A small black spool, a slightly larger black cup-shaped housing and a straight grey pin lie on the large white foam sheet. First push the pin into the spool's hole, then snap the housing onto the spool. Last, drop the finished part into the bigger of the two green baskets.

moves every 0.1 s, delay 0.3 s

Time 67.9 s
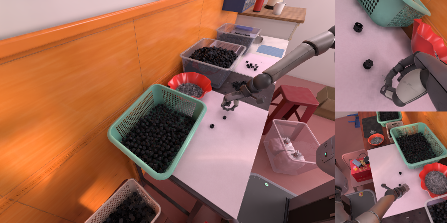C546 R576633381492599488404496526000t515533590i516542591m506537555r492535549e662546393

R494497487520504492500
R495499488519504492500
R495500489518503493500
R495501492514501494500e471494480
R497501494510500496500e481498487
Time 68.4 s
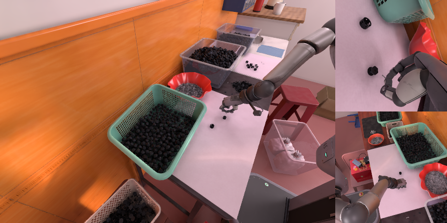C546 R573631377505598518405499532000t515533590i516542591m506537553r492536547e648540387

R498500497506500498500
hold
R500499499
hold
hold
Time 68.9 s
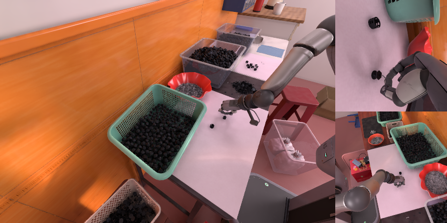C546 R572631375513593535406500534000t515533590i516542591m506537553r492536547e636537379

R500500499502500499500
R500500499504500497500
R499499498509499495500
R499499497513499492500
R498499496516498491500
R498499496517498490500
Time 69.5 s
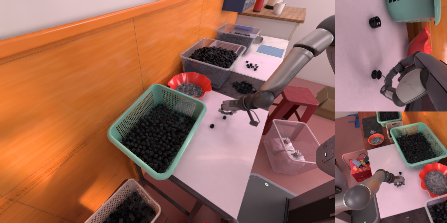C546 R572631375514592537406501534000t515533590i516542591m506537553r492536547e635537377

R498499497518498490500
R499499497518499490500
R499500496518499490500
R499500496518498490500
R499501496517498490500
